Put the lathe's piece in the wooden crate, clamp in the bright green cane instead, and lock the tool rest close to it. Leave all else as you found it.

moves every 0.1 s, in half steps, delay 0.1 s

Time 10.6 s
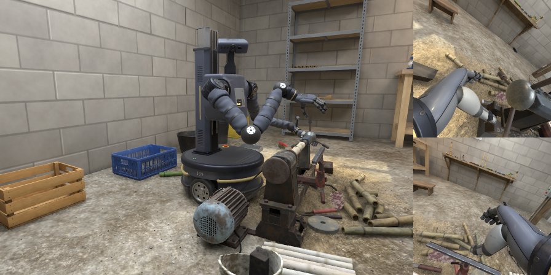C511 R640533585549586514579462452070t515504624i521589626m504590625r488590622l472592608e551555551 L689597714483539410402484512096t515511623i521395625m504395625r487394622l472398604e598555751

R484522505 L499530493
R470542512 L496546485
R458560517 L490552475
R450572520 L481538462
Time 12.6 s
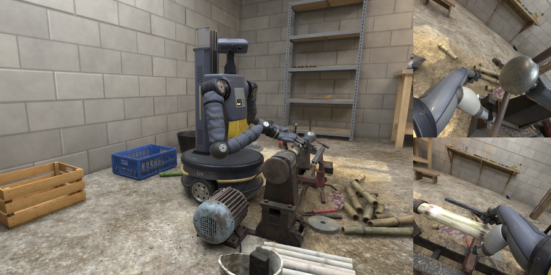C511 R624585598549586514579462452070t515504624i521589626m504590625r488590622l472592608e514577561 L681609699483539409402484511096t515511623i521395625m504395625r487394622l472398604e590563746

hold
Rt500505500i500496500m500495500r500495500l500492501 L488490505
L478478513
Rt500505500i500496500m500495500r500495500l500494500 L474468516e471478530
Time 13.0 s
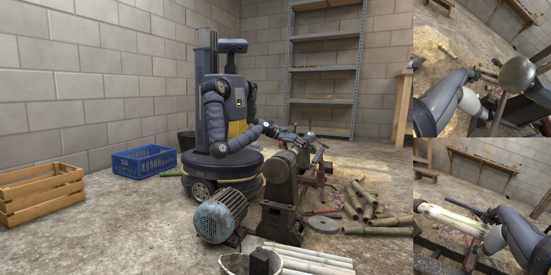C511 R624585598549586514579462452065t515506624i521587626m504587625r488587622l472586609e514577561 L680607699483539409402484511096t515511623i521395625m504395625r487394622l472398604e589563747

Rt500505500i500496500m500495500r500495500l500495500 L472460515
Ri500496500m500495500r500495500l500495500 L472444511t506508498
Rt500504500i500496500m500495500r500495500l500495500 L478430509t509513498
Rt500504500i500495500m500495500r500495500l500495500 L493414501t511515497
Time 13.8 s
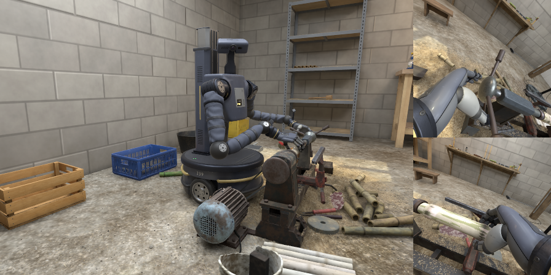C511 R624585598549586514579462452044t515517624i521576626m504575626r488575622l472573609e514577561 L678580701483539410402485512096t511520620i521395625m504395625r487394622l472398604e583550759

R500500500t500504500i500494500r500495500l500499500 L588446443t514495503
Rt500505500i500499500r500495500l500501500 L594476442t510490504
Rt501515497i500492498m500495498r500498499l500499500 L591506443t506488505
Rt502531491i500483495m500490497r500495499l500498500 L583540450t504488504
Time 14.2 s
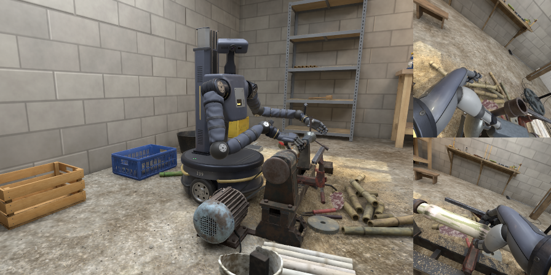C511 R624585598549586514579462452039t515519625i521573626m504575626r488571622l472572609e514577561 L696571690482538409402485513096t524521620i521395625m504395625r487394622l472398603e601544757

Rt504542483i499476492m500487496r500493498l500497500 L569568460t501486505
Ri499477493l501497500 L545590473t495487505
Rt504542483i499476492m501486496 L520604487t494489504
Rr501493498l501497500 L488608505t492493502
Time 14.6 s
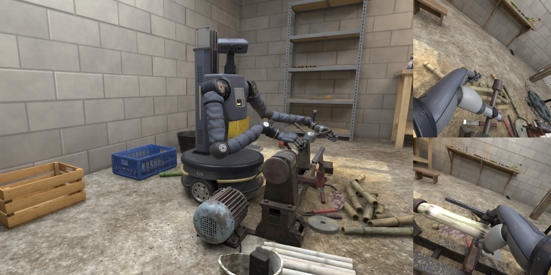C511 R624585598549586514580462453035t516522624i521572625m504573625r487570622l472571609e514577561 L708585682482538409402484512096t530509624i521395625m504395625r487394622l472398603e615551743

Rt503541483 L461602521t489497501e472534488
L435578537t487501500
L418554549t486506499
R500500500500500500500 L411518554t484509497
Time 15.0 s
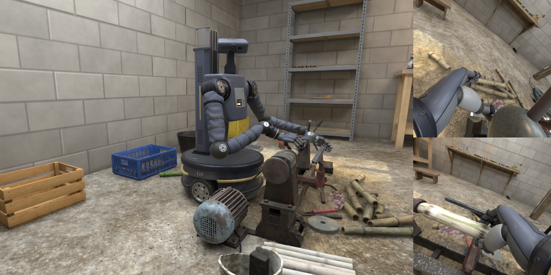C511 R624585598549586514580462453035t516522624i521571625m504573625r488570622l473571609e514576561 L700602688483539409402484511090t523499626i521395625m504395625r487394622l472398603e610558740

L410484551t485511496
L421450543t489512495
L439424532t495512495
L468404515t500512496e464442554
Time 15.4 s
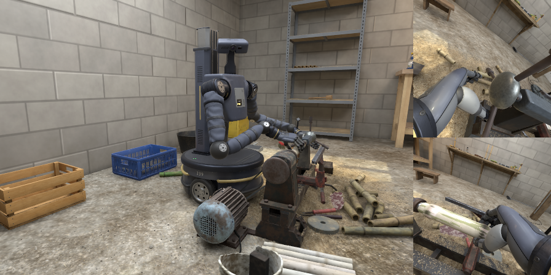C511 R624585598549586514580462453035t516522624i521571625m504573625r488570622l473571609e514576560 L683597698484539409402484511096t505505623i521395625m504395625r487394622l472398603e593555753

R500498500 L496398500t504510497e494440544
L524402483t508507499
L549416469t510504500
L571442455t512502501
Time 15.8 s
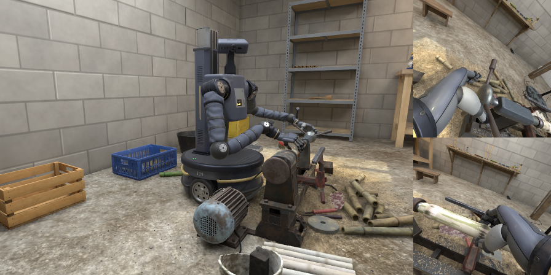C511 R624585598549586515580462453035t516521624i521571625m504573625r488570622l473571609e514577560 L684577697483539410402485512096t502515619i521395625m504395625r487394622l472398603e590543762

L584470448t512499502
L586504449t510496503
L580532455t509494504
L567562464t508492504
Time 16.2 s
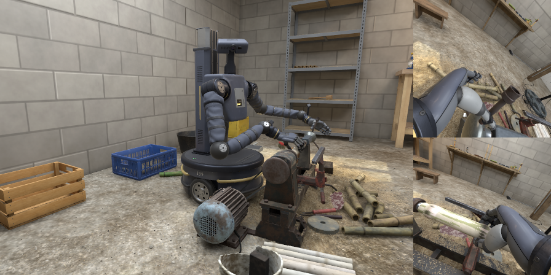C511 R624585598549586515580462453035t516521624i521571625m504573625r488570622l473571609e514577560 L701573687482538409402484513096t513518620i521395625m504395625r487394622l472398603e607540757

L549586473t502490503e543548432
L520600487t497489503
L491604504t491490502
L462596523t491492502
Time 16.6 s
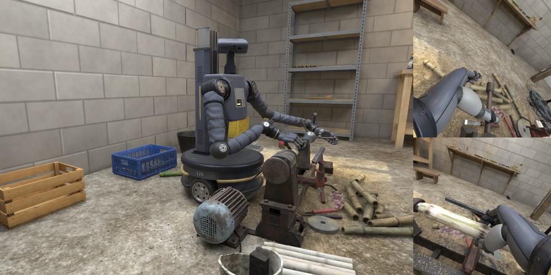C511 R624585598549586515580462453035t516521624i521571625m504573625r488570622l473571609e514577560 L708590682483538409402484512096t522511623i521395625m504395625r487394622l472398603e617550743

L437580536
L420550549
L411520554t494501499e420494558
L412484552t496504498
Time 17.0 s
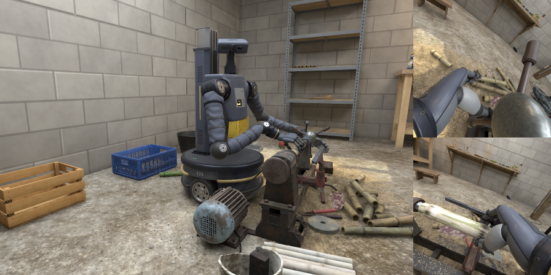C511 R624585598549586515580462453035t516521624i521571625m504573625r488570622l473571609e514577560 L695604690483539409402484511091t516500625i521395625m504395625r487394622l472398603e607557744

L419450547t498507497
L438422534
Rt502542483i499476493m500487497l500497499 L460402518
L492396498e490434542
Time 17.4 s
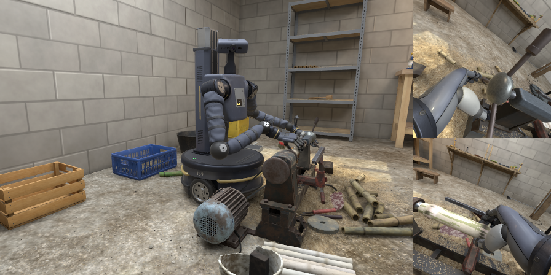C511 R624585598549586515580462453035t516521624i521571625m504573625r488570622l473571609e514577560 L681593700484539410402484511091t510501623i521395625m504395625r487394622l472398603e592549758

L520396483t504505500
L547412468t506504500
L566434457t508502500
L577468453t508500501
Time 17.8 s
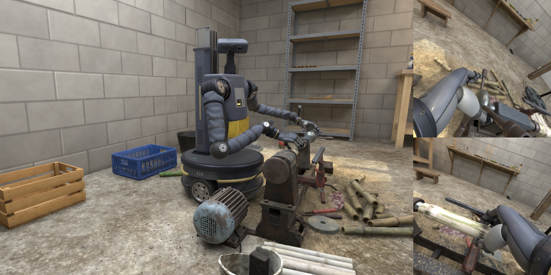C511 R624585598549586515580462453035t516521625i521571626m504572626r488570622l472570609e514576560 L687573695483539409402485512096t509508622i521395625m504395625r487394622l472398603e594537764

L578494456t508499501e584488466
L572522462
L566546466
L555570469
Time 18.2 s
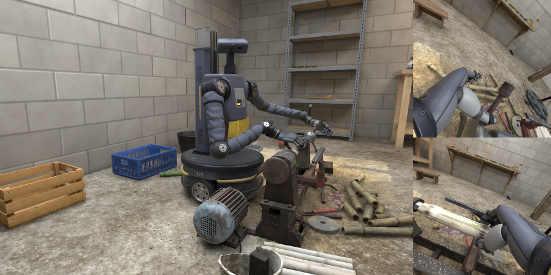C511 R624585598549586515580462453035t516521625i521571626m504572626r488570622l472570609e514576560 L703574686483539409402484512096t518512622i521395625m504395625r487394622l472398603e611535757

L535590479
L507600495t496495501
L477600511t493496501
L451588527t491497500
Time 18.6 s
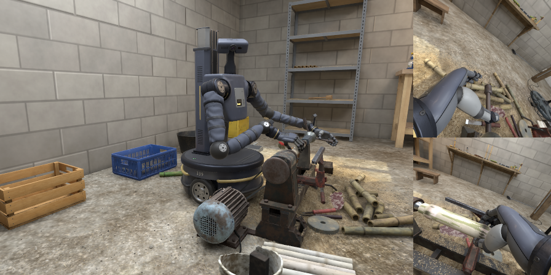C511 R624585598549586515580462453035t516521625i521571626m504572626r488570622l472570609e514576560 L708592683483538409402484511096t523508623i521395625m504395625r487394622l472398603e617548743

L428568542t490499500e444520528
L412538550t490501499
R498498499 L407504552t491503499
Rt501542482l501497500 L412468548
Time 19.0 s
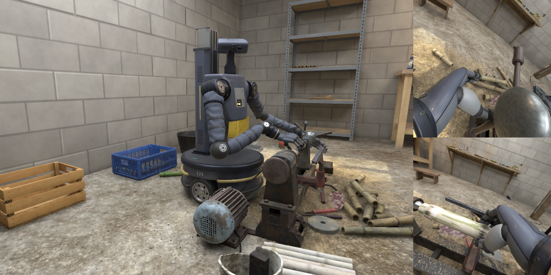C511 R624585598549586515580462453035t516521625i521571626m504572626r488570622l472570609e514576560 L693604692483539409402483511092t514502624i521395625m504395625r487394622l472398603e607553747

L427436540t498505499e423456565
L446412527t502505499e439450555
L475396510t505505499
L504392493t507505499
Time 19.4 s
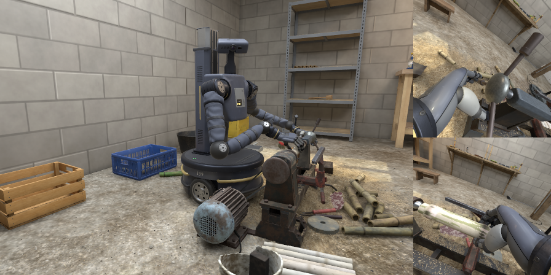C511 R624585598549586515580462453035t516521624i521571626m504572626r488570622l473570609e514576560 L681590700484539409402484511092t508502623i521395625m504395625r487394622l472398603e592545761

L532402476t508505500
L553422466t509504500e556450503
L562448460t509501500e567464491
L560472465t508499501e562488479
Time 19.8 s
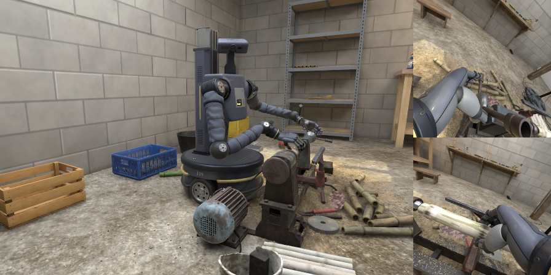C511 R624585598549586515580462453035t516521624i521571626m504572626r488570622l472570609e514576560 L688572694483539410402485512096t513509622i521395625m504395625r487394622l472398603e597534765

L549490473t506498501e545504478
L533498483e531506482
L517502493
L505500498t501497501
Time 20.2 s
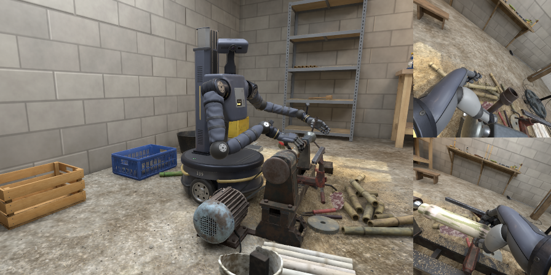C511 R624585598549586515580462453035t516521624i522571626m504572626r488570622l473570609e514576561 L697570689483539409402484512096t519510622i521395625m504395625r487394622l472398603e607533760

Lt500497501
L500500500t499496501
Lt499496501
Lt498496501
hold
Lt498496501
Lt498495501
Lt497495501
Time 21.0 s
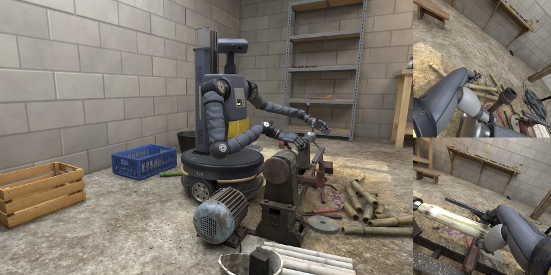C511 R624585598549586515580462453035t516521624i522571626m504572626r488570622l473570609e514576560 L698570689483539409402484511096t517511623i521395625m504395625r487394622l472398603e607533760

hold
hold
hold
Lt497496501
hold
hold
Lt497496500
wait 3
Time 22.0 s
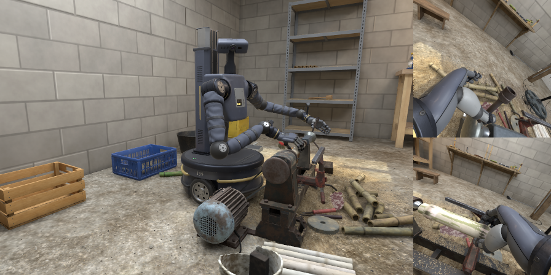C511 R624585598549586515580462453035t516521624i522571626m504572626r488570622l473570609e514576560 L698570689483539409402484511096t515509622i521395625m504395625r487394622l472398603e608533760

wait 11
Lt498497501
hold
hold
hold
hold
Lt499497500
hold
hold
hold
hold
hold
hold
hold
hold
hold
hold
Rt500542482m501487496r501494499l500498500
hold
Lt498498501
hold
hold
Lt498497500
hold
hold
hold
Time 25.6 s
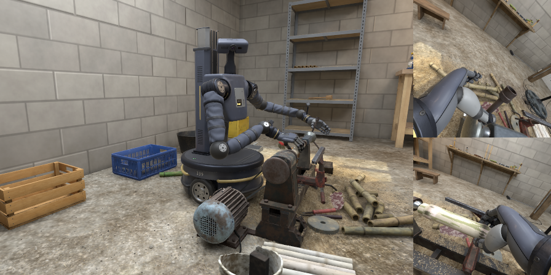C511 R624585598549586515580462453035t516521624i522571626m504572626r488570622l472571609e514576561 L698570689483539409402484511096t515509622i521395625m504395625r487394622l472398603e607533760

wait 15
Lt499498501
hold
hold
Lt499497500
hold
hold
hold
hold
hold
hold
hold
hold
hold
Ri498476492m501487496r501493498l501497500
hold
hold
hold
hold
hold
hold
hold
hold
hold
hold
hold
hold
hold
hold
R497498501 L503498508
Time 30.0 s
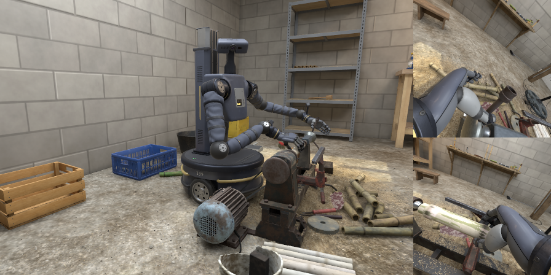C511 R624585598549586515580462453036t515521624i520571625m505572626r488570622l472570609e514576561 L697570689483539409402484511096t515509622i521395625m504395625r487394622l472398603e607533760

R495494502503498499500 L509496518
R492490503505494498500 L516492530
R488484505507492495500t501542482i500477493r500494498 L525482539501502498500t499497501
R487480509510490494500 L535466537504502496500
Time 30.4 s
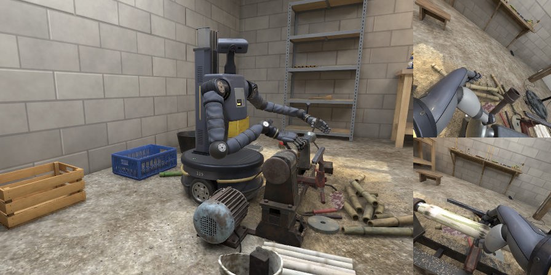C511 R623584599550585518581463454036t515521624i520571625m505572626r488570622l472570609e513576560 L700569694483539409402484511096t514508622i521395625m504395625r487394622l472398603e608533760

R485480513512488495500 L546450529505502494500t501502501
R491478518510488494500 L554436518506504492500t501504501
R496476522507490495500 L558424509510506489500
R500466522506492496500 L554420500511506487500
